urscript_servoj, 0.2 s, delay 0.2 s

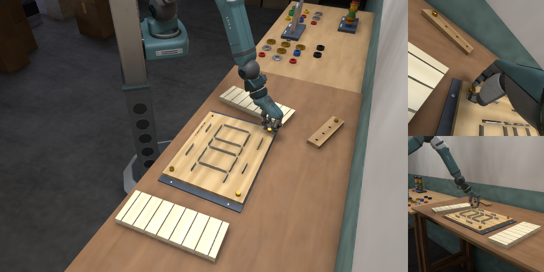R joints 60 47 106 -10 0, 364 -495 36, 0 0 -100, 50 -86 0, 9, tips 15 29 124, 16 63 125, 7 44 63. Torso joints 708. Base. Camera -76 -1279 769, 17 73 -66, 97 -23 0
servoj([1.0466, 0.8247, 1.8519, -0.1829, -0.0032])
rq_move(230)
set_thumb([0.015, 0.029, 0.124])
set_index([0.016, 0.063, 0.125])
set_middle([0.007, 0.044, 0.063])
set_torso([0.708])
set_base([0.000, 0.000, 0.0000])

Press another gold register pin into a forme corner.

servoj([1.0465, 0.8022, 1.8559, -0.1650, -0.0031])
rq_move(228)
set_index([0.015, 0.064, 0.126])
set_middle([0.007, 0.044, 0.072])
